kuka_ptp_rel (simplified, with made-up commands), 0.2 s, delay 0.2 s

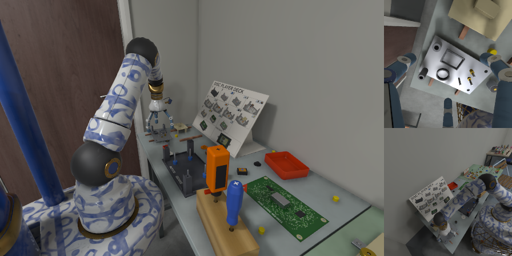R joints -28 39 28 82 -19 64 165, 426 383 52, 0 0 -100, -27 -96 0, 122, tips 0 -69 147, 60 34 147, -60 35 147. Torso joints 467. Base. Camera 15 -443 437, 56 73 -40, 79 -61 0

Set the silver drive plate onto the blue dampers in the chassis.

GRIP(121.9)
